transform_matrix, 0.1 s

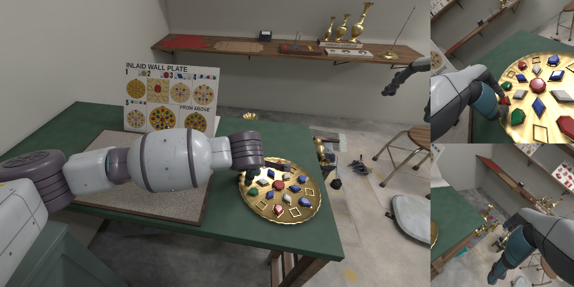R 643 -613 1140, 0 0 -100, 100 0 0, 119, tips 21 -13 152, 30 130 154, 6 130 155. L 622 -170 888, -3 -1 -100, -95 30 2, 10, tips 21 -37 153, 24 -80 155, 9 -55 83. Base. Camera 206 -9 1433, 74 -8 -67, -11 -99 0
right matrix: 0.000 1.000 0.000 0.643 1.000 0.000 0.000 -0.613 0.000 0.000 -1.000 1.140; gripper: 0.119; thumb: 0.021 -0.013 0.152; index: 0.030 0.130 0.154; middle: 0.006 0.130 0.155
left matrix: -0.297 -0.954 -0.028 0.622 -0.955 0.298 -0.007 -0.170 0.015 0.025 -1.000 0.888; gripper: 0.010; thumb: 0.021 -0.037 0.153; index: 0.024 -0.080 0.155; middle: 0.009 -0.055 0.083
base: 0.000 0.000 0.000

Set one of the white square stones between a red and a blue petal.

left matrix: -0.297 -0.954 -0.028 0.622 -0.955 0.298 -0.007 -0.170 0.015 0.025 -1.000 0.890; gripper: 0.011; thumb: 0.021 -0.036 0.153; index: 0.023 -0.080 0.155; middle: 0.009 -0.056 0.088
